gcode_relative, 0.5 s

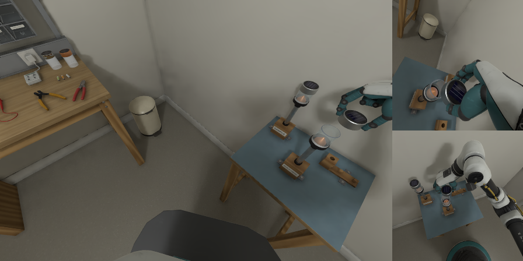R 481 -338 1078, 0 0 -100, 77 64 0, 49, tips 15 15 124, 25 79 125, 6 80 125, -10 42 56, -22 42 51. Base. Camera 95 13 1411, 60 15 -79, 23 -97 -2

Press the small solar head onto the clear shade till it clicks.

G91 G1 X-4.7 Y19.3 Z-28.3 A0.1 B0.0 C-0.1 S35.0
